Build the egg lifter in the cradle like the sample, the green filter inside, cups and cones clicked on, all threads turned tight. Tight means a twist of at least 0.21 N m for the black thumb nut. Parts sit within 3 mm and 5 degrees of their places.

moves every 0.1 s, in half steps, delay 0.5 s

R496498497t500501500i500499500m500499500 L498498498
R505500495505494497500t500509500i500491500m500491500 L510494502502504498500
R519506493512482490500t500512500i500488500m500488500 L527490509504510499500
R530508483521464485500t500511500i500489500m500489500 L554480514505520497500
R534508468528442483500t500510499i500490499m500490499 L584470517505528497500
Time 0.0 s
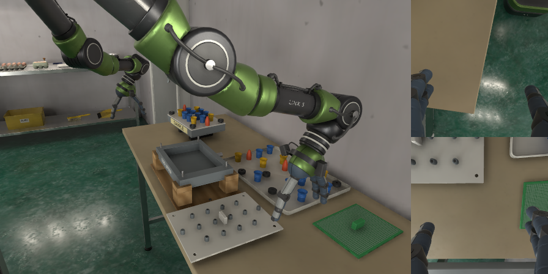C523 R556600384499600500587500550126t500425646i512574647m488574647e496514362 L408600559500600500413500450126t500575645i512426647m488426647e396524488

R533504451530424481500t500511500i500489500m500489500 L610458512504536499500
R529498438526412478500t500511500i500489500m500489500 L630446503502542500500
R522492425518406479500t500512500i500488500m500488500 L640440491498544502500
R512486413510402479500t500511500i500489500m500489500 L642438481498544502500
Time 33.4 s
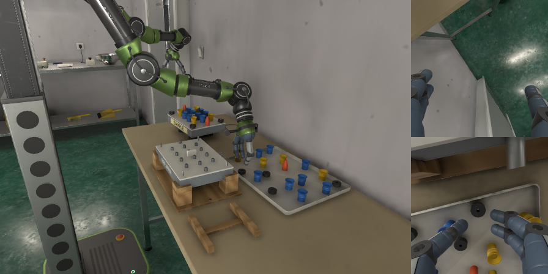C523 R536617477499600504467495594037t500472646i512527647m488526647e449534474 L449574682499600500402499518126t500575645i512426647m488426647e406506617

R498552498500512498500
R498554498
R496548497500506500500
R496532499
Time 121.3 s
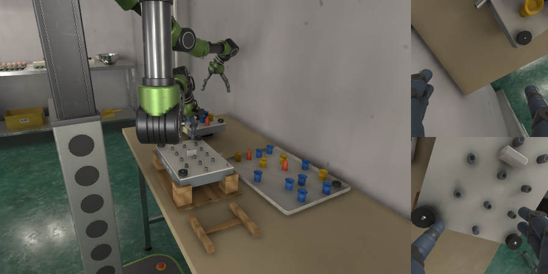C523 R479603493488598484444480419105t500440646i512563647m488562647e473555402 L515586632500600500402500518126t500575645i512426647m488426647e473517567

Rt500500499
Rt500504501
Rt500506502
R492498499500502498500t500516504i500492500m500492500
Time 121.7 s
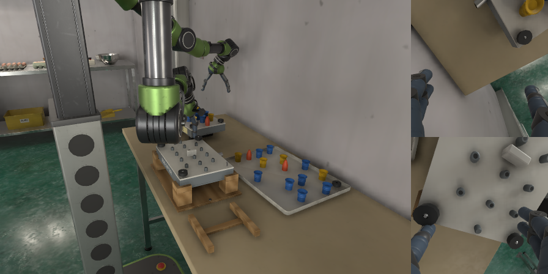C523 R480603493488598484445480419121t500424642i512563647m488562647e473555402 L515586632500600500402499518126t500575645i512426647m488426647e473517567

R480496498t500520504i500489500m500489500
R474488497503504496500t500519503i500489500m500489500
R476476498t500515501i500489500m500489500
R488472500t500512500i500489500m500489500
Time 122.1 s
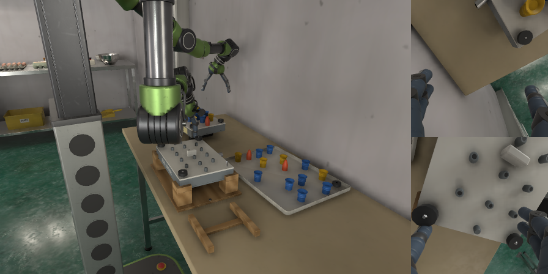C523 R479603492488598484444480419120t500425642i512563647m488562647e474555401 L515586632500600500402500518126t500575645i512426647m488426647e473518567

R503480505502498498500t500511500i500489500m500488500
R517492509502494498500t500512500i500488500m500488500
R526500515505492497500t500512500i500488500m500488500
R533504518507490495500t500512500i500488500m500488500
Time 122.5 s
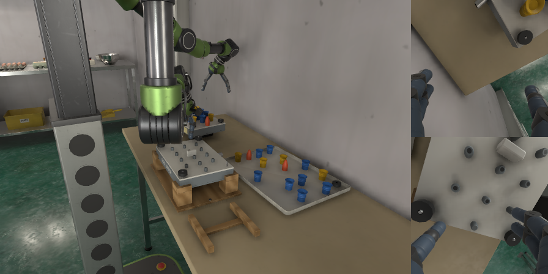C523 R476602492489598485443481420088t500446646i512551647m488551647e474555401 L515586632500600500402499518126t500575645i512426647m488426647e473518567

R539504521509488494500t500511500i500495500m500495500
R542506524509488494500t500505500i500495500m500495500
R544506526509488494500t500501500i500498500m500498500
R544506526509488494500t500506499i500493499m500493499
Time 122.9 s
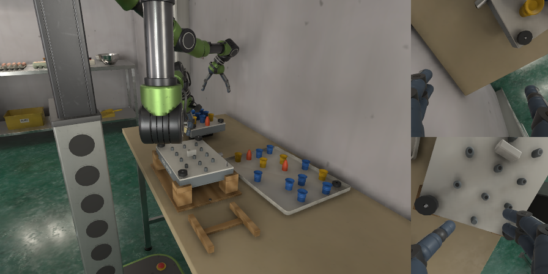C523 R478600494491599486445483419060t500460646i512537647m488537647e474555402 L515586632500600500402500518126t500575645i512426647m488426647e473518567

R540504524509488494500t500501500i500499500m500499500
R535504521509490496500t500508498i500494499m500494499
R530502516507490495500t500499500i500501500m500501500
R522504512507492497500
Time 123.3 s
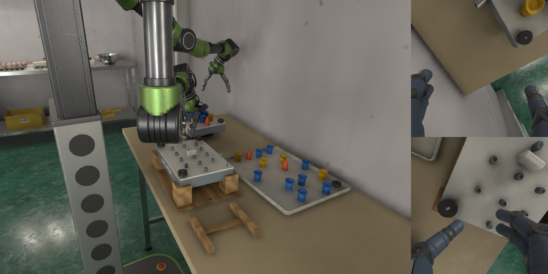C523 R485601498494599490450488414044t500469646i512530647m488530647e473556403 L515586632500600500402499518126t500575645i512426647m488426647e473518567

R517506507
R509510504
R504512501
R500516498
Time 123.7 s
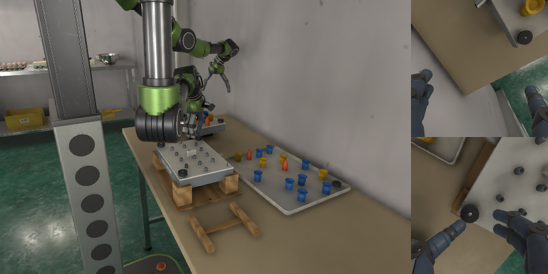C523 R491601502498600494455494411035t500474645i512526646m488525646e472556405 L515586632500600500402499518126t500575645i512426647m488426647e473518567

R500518498
R501516496
hold
R498504498
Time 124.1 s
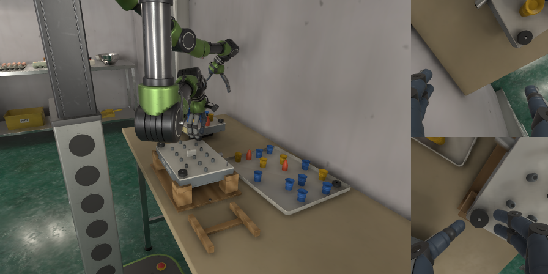C523 R493603504498600496457495410040t500471645i512528646m488527646e472556405 L515586632500600500402499518126t500575645i512426647m488426647e473518567

hold
hold
hold
Rt500505500i500495500m500495500
